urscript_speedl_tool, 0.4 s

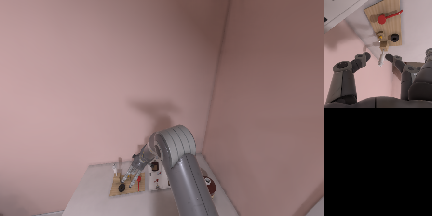R -208 740 590, -46 83 32, -28 21 -94, 42, tips 0 -33 176, 30 124 157, 0 31 178, -30 123 159. Base. Camera 979, 0 39 92, 100 0 0

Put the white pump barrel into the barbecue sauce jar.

speedl(in_tool([-0.194, 0.033, 0.119, -0.08, -0.35, 0.46]), a=5)
rq_move(185)
set_thumb([0.000, 0.000, 0.000])
set_index([0.000, 0.000, 0.000])
set_middle([0.000, 0.000, 0.000])
set_ring([0.000, 0.000, 0.000])
set_base([0.000, 0.000, 0.000])
